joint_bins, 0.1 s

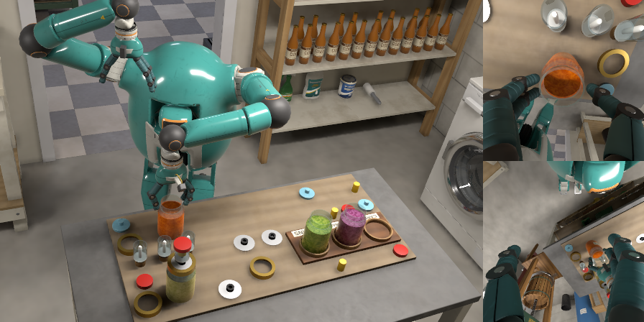R joints 129 60 -52 106 135 -115 3, 282 -115 398, 0 0 -100, 0 100 0, 126, tips 0 -75 146, 12 74 147, -12 74 147. L joints 117 46 -90 91 -71 81 8, 482 58 137, 0 0 -100, 52 -86 0, 69, tips 0 43 145, 12 -43 147, -12 -43 147. Torso joints 465. Base. Camera 1642 264 1259, -78 -1 -63, -10 99 10

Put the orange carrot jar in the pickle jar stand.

128 128 128 128 128 128 128 255 128 128 128 128 128 128 128 128 128 128 128 128 128 128 128 128 122 128 127 128 128 129 128 128 129 128 128 128 128 128
